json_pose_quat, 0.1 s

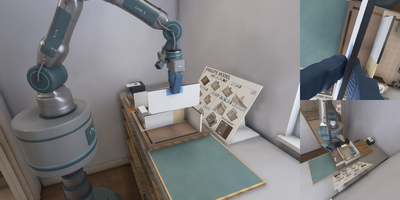R 582 -108 268, 0 2 -100, -17 98 2, 7. Base. Camera 431 -831 562, 5 91 -41, 99 -9 -7
{"arm": {"position": [0.582, -0.108, 0.268], "rotation": [0.003, -0.086, 0.996, 0.011], "gripper": 0.007}, "base": [0.000, 0.000, 0.000]}

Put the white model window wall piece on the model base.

{"arm": {"position": [0.582, -0.122, 0.209], "rotation": [0.002, -0.105, 0.994, 0.007], "gripper": 0.000}}
